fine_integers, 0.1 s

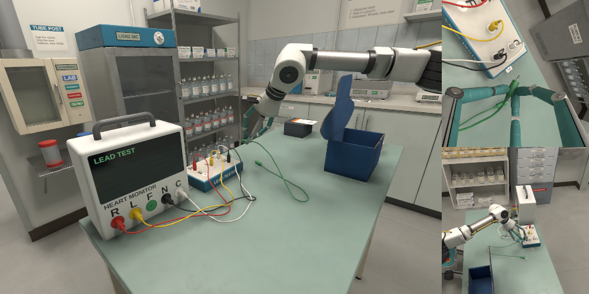R 740 -378 125, 55 -13 -82, 35 -86 37, 4, tips 0 -18 197, 5 2 200, -2 1 200. Base. Camera 291 231 387, 65 -67 -36, -73 -68 -4
73951,-37831,12509,26836,6584,7673,446,0,-1824,19719,467,150,19961,-236,139,19955,0,0,0

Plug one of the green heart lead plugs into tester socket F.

74864,-34572,15479,22485,12648,7009,2911,0,11,19111,-2740,-1558,18207,2689,-1572,18243,-16,-9,0
